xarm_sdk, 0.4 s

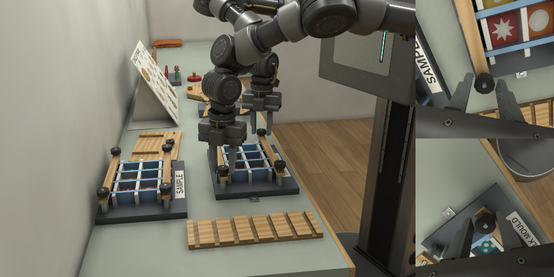R 372 -132 839, 0 0 -100, -70 71 0, 36. L 588 39 842, 0 0 -100, -69 73 0, 36. Base. Camera 982 857 1304, -37 -85 -39, -91 41 -4
right.set_servo_cartesian([371.6, -131.7, 838.9, 179.9, -0.1, -135.5])
right.set_gripper_position(278)
left.set_servo_cartesian([587.5, 38.8, 841.8, -179.8, 0.1, -136.8])
left.set_gripper_position(277)
base.move(0.0, 0.0, 0.0)

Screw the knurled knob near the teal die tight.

right.set_servo_cartesian([372.3, -131.0, 839.2, 179.9, -0.1, -81.8])
left.set_servo_cartesian([587.9, 38.6, 840.8, -179.9, 0.1, -82.4])
